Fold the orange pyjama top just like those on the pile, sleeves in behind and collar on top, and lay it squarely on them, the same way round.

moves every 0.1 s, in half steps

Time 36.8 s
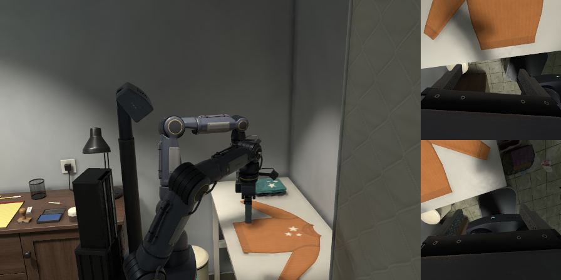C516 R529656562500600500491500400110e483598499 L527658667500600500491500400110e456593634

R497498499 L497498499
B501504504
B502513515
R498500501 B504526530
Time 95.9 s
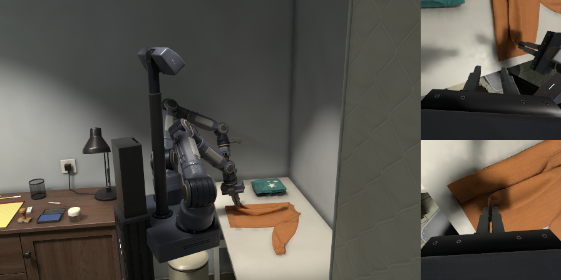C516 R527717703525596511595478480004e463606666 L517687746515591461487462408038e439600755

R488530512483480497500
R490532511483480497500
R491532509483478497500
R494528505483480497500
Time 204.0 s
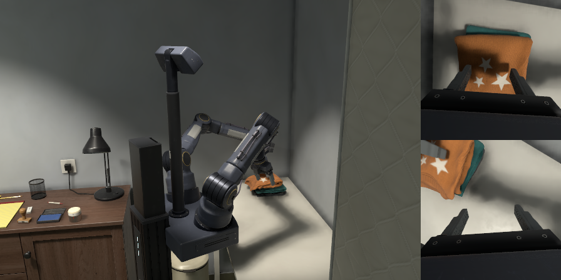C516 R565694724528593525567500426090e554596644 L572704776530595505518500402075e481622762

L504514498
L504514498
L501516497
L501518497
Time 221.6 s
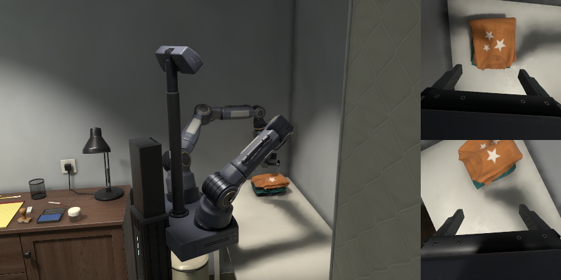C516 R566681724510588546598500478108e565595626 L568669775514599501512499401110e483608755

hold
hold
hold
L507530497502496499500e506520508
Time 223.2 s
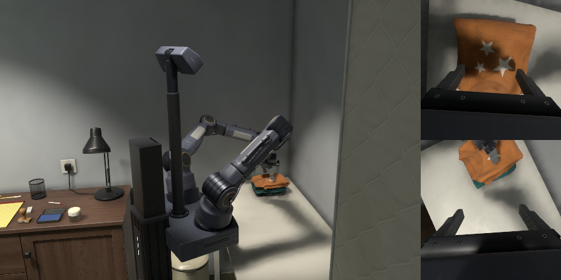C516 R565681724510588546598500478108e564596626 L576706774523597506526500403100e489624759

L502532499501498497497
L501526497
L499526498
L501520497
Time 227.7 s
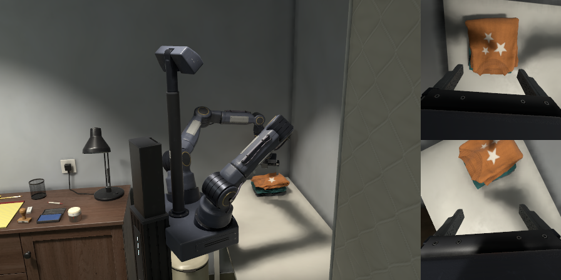C516 R565681724510588546598500478108e564595626 L568677774516599502513500401110e482612757

L472434497500500504500
L472434497498500505500
L481456498
hold
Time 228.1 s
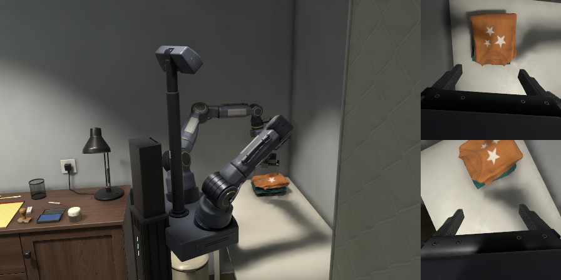C516 R565681724510588546598500478108e564595626 L564666774514599502513500401110e480606755

hold
hold
R511508524499516503494 L504524514498498496491
R523518549499530507486e496532554 L511550528497496493481
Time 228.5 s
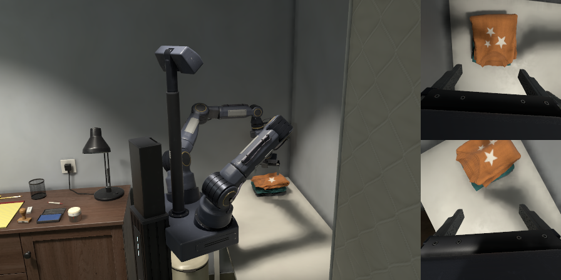C516 R567682727512589545596501471108e564596628 L565670776515599501514499401110e480607755

R527526563500536509500 L511564539494496492500
R526526556500538509480 L512558536494496492472
R524522548502538508500 L510554531496494491500
R523524549502538508492 L511554528496494491472
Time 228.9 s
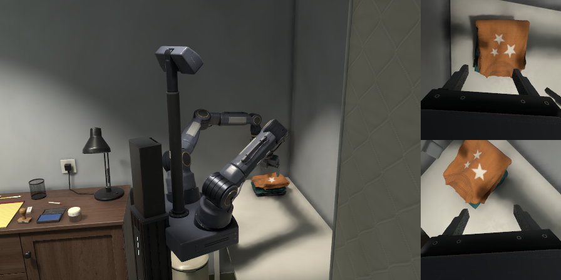C516 R573688739518590541584508446080e562603642 L567683784521598497517494402079e481616759

R522524543499536507500 L510550526496494491500
R521526541500536509492 L509550524496494491491e505546515
R519526535502536508500 L507546521497494493500e504546514
R517528532502538508492 L507544519495494494490
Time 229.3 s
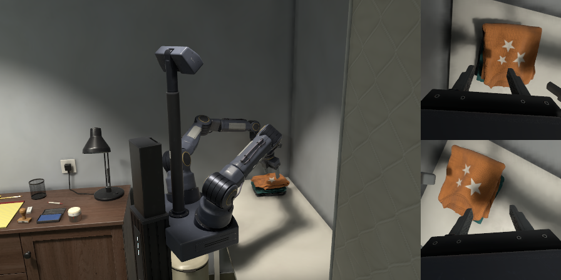C516 R577694748522591535566512426064e558612653 L569693789526596495521489403056e482625762

R513526529501536506500 L507540515494496492500
R514526525501536506493 L505540511496496491491
R508526518500536509500 L504538505496494491500
R508528512500536509492 L503534503497494493500
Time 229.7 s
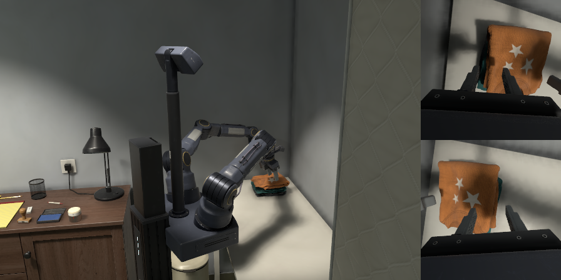C516 R580700753525593528543515411049e553620662 L571702792532594492523484404044e481631764

R505528506502536508500 L502532499497496495500
R503530503502534508500 L499530498
R502530499500522504500 L498530496
R499528498 L499528498
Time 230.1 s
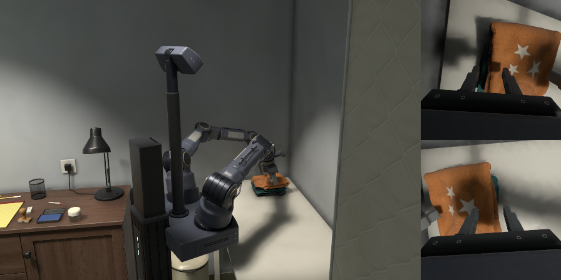C516 R581706754526594523524517405048e550627667 L571708792534594491524482405044e481635765

R499528498 L499526498
R498530496 L498524496
R498532496 L498520496
R498530496 L499516498
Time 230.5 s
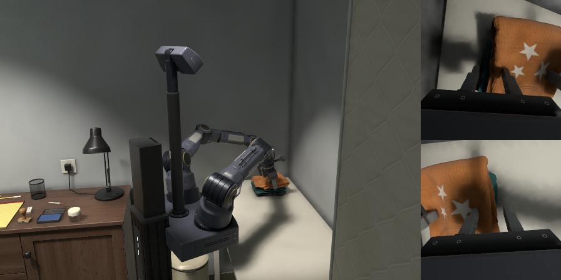C516 R580714754526594523524517404048e550631668 L571714792534594492524483405044e482638765

R499518498 L499510498
R501504497
hold
hold
R497502499501500502494 L499502494498500501494
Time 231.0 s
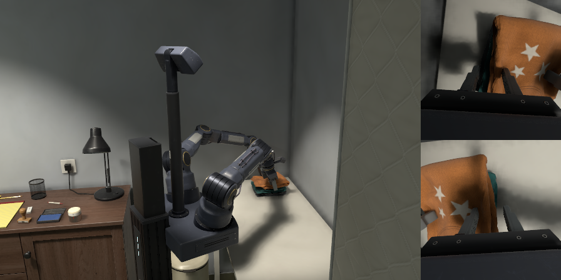C516 R581715755526594524524517405048e550632668 L571715792534594491524482405044e482639765

R496502502503500501488 L500502491496500500489
R497502503504500500500 L502502490
R497500503505500502482 L502500490496500500483
R497500503505500502500 L500500491496500500500
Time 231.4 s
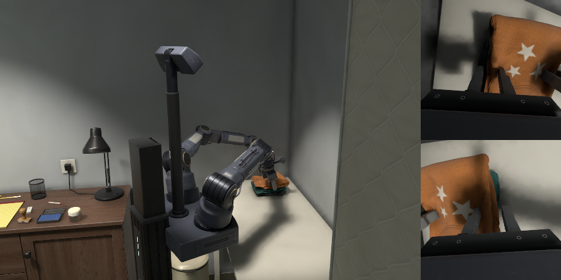C516 R580715756525593527524521405033e550632668 L571714791535593488524479405028e482640765

R497502503505500502489 L498502492495500498495
R497500503505500502500 L500502491495500498500
R499500503505500502490e509508496 L500502491493500499493
R498500505507500501490e511508495 L501502488493502499500
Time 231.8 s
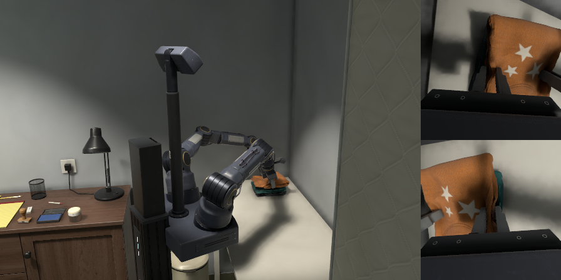C516 R580714758524592531524525406013e551632667 L572714789536592484524474406016e482641765

R499502503507500501496 L500502491493500499492
R497500503507500501500 L500500491493500499492
R497500503505500502500 L500502491493500499500
R498500501503500503500
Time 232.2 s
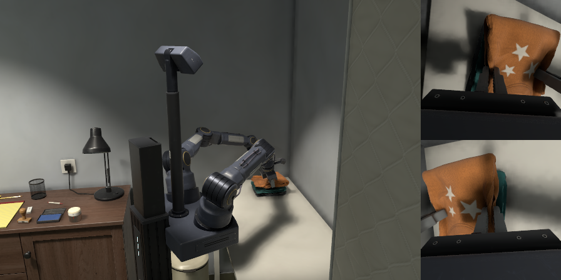C516 R579714759523591535523530407010e553632666 L572714788537591479523469408008e482642765

L499502494
hold
R497500499500500500495
R497500499500500500495
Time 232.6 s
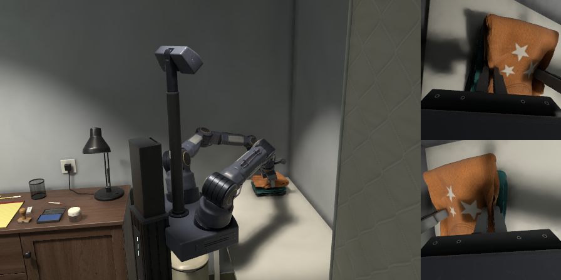C516 R579714759523591536523531408010e553632666 L572714788537590479523469408008e482643766

R499502498500500500495
hold
hold
R498502496
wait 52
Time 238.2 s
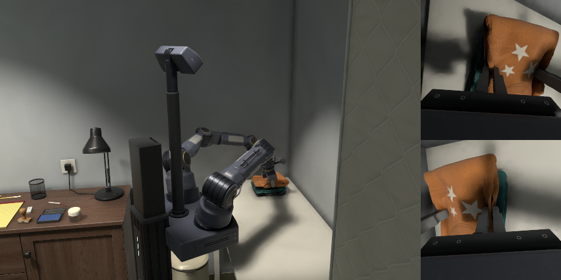C516 R580714759523590536523531408007e553632666 L572714788537590479523469408008e482643766

R498492496 L499492494
R498480496 L499480494
R498474496 L498474496e500494500
R498474496 L498476496e503498501
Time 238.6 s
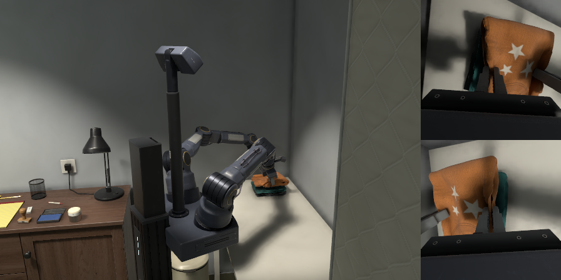C516 R580711759523591536523530408006e553630666 L572711788537590479523469408008e482641766

R499480498 L498480496
R497486499 L499486498
R497492497502504499500 L500490500500504500500
R494496496502508499500 L502496499500508500500
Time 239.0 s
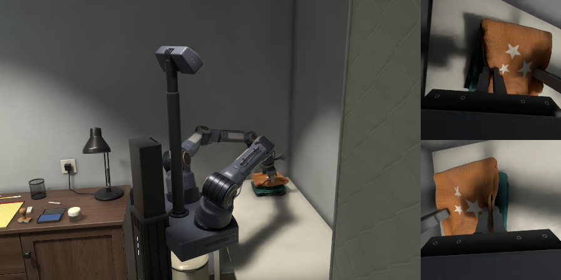C516 R579708759524590535522531407006e553628665 L572708788536590478522469407008e482640765

R491498495500510500500 L502498499500510500500
R489498496500510500500 L502498499500510500500
R491498495500512500500 L502498499500512500500
R493498494500510500500 L502498499502510499500
